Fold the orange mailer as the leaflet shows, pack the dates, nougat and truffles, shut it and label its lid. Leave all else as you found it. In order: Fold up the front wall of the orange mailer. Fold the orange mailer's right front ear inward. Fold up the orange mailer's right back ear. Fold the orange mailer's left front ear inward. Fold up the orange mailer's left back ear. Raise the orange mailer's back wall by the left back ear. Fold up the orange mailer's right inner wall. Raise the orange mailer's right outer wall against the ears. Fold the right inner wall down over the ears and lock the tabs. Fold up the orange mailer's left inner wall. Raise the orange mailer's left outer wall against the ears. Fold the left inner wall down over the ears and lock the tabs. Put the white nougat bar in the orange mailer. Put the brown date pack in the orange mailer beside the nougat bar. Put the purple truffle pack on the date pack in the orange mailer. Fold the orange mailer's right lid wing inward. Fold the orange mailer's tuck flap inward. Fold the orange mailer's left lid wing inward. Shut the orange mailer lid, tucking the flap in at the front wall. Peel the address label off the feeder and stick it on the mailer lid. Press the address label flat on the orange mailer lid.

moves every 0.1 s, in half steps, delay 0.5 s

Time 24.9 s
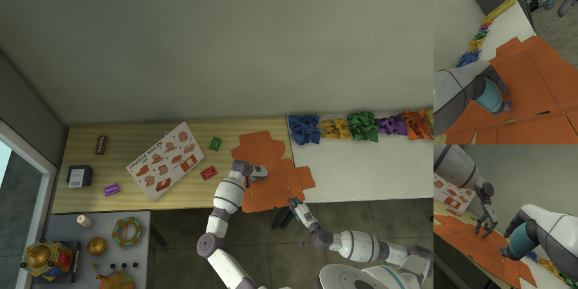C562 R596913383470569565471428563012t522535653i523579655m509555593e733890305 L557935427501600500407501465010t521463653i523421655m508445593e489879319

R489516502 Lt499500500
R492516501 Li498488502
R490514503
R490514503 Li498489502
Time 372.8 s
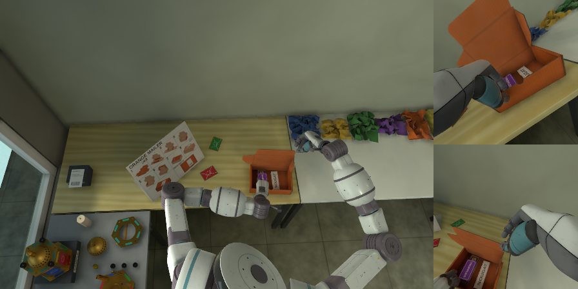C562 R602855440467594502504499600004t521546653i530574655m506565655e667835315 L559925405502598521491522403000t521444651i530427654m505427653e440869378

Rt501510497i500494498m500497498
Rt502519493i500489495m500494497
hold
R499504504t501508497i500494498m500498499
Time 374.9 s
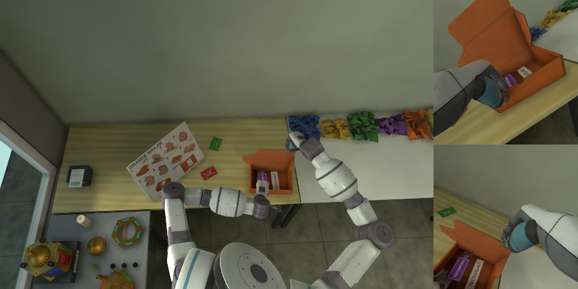C562 R592862443486599502505498600000t521553652i530568654m505563654e661834322 L559924405502598521491522403000t521444651i530427654m505427653e440869378

R500508497502500501500
R499510484507500500500
R500512473512500501500
R502514467515500504500
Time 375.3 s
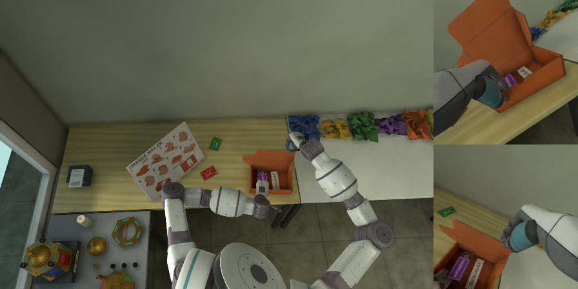C562 R592862443486599502505499600000t521553653i530567655m506562654e661834322 L559925405502598521491522403000t521444651i530427654m505427653e440869378

R502518467515500506500e531520448
R501522468521500508500
R503526470526498509500
R504534471527498510500
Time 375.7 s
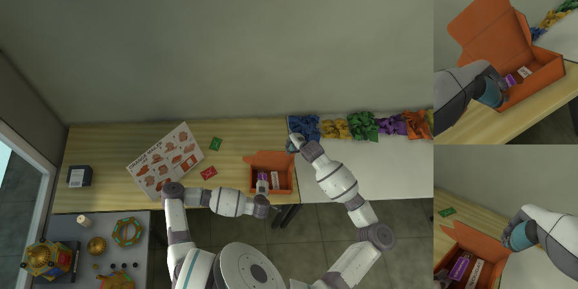C562 R592863440486599506504494600000t521553653i530568655m506562654e664836318 L559925405502598521491522403000t521444651i530427654m505427653e440869378

R504540475526498512500
R504548478524498511500
R503548482521496508500
R502538494
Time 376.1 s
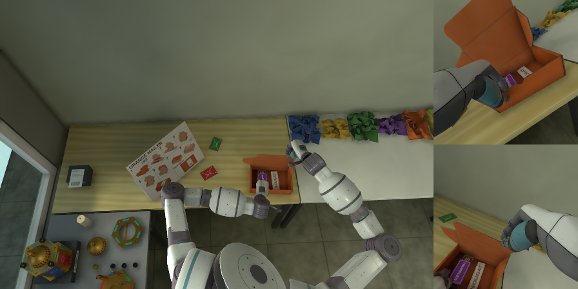C562 R592864433481596522504479598000t522553653i530568655m506562654e670841306 L559924405502598521491522403000t521444651i530427654m505427653e440869378

R500520503505500504500
hold
hold
hold
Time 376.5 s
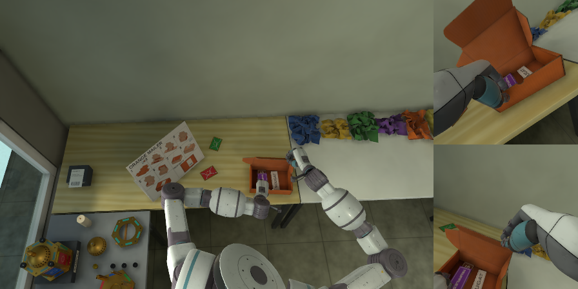C562 R592868428474589538504462592000t522553653i530568655m506563655e674849293 L559925405502598522491522403000t521444651i530427654m505427653e440869378

R502526494512498504500
R502544484526496509500
R502560477534496508500
R502558484536498505500e481588431
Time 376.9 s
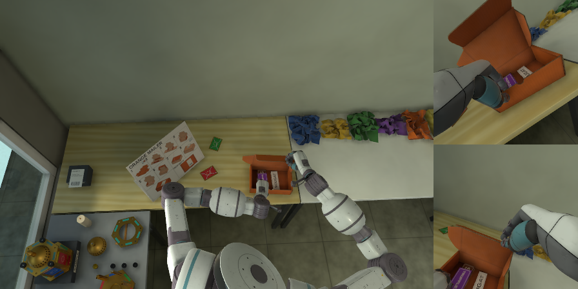C562 R592869428473588540504459591000t522553653i530567655m506563655e675851291 L559924405502598522491522403000t521444651i530427654m505427653e440869378

R502562491536500502500t501507498e469594437
R500562497534500501500i500496498e455604444
R499564504530500500500t501510496i500496498m500497499e435616449
R500558510524500501500t501506498i500497499m500497499
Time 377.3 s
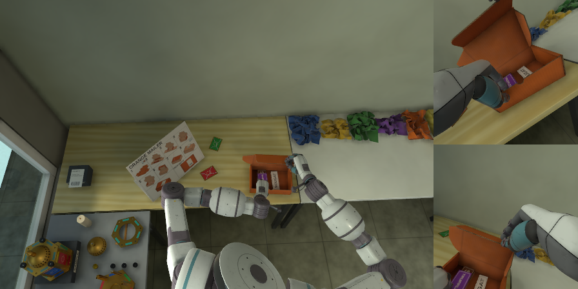C562 R592875425469580552504446584000t521552653i530567655m506563654e674860282 L559924405502598521491522403000t521444651i530427654m505427653e440869378

R503540510514500501500i500497499m500500499
Rt501506498i500496499m500500499
R501506506m500499499
Rt501508497i499494498
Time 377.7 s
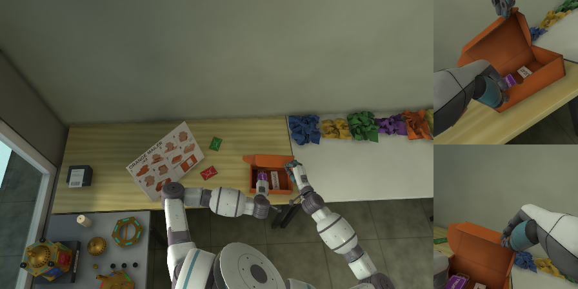C562 R592885424469565569503428569000t521553653i530567654m506562654e666880271 L559924405502598521491522403000t521444651i530427654m505427653e440869378

R502504501t501509497
R503490492493500500500t501510497i499493497m500497499
R506476482487500500500t501507498i500495498m500498499 L500516500t503483493i500514495m501505498
R508464476482500501500t501501499i500499499m501500500 L500508500t501494498i500505498m500502499
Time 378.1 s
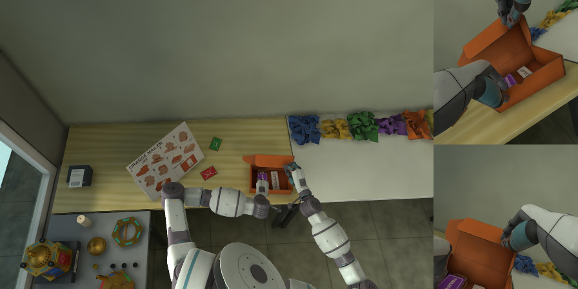C562 R592889425469560573503423564000t521553653i530567655m506563653e660888268 L559924405502598521491522403000t521444651i530427654m505427653e440869378

R509466474476500502500 L500502500t500501500i500499500m500499500
R508462476474500501500i500499500
R507464478476500499500t500501500 L499502502t500501500
R503480480480500497500t500497500i500502500m499504500 Li500499500m500499500
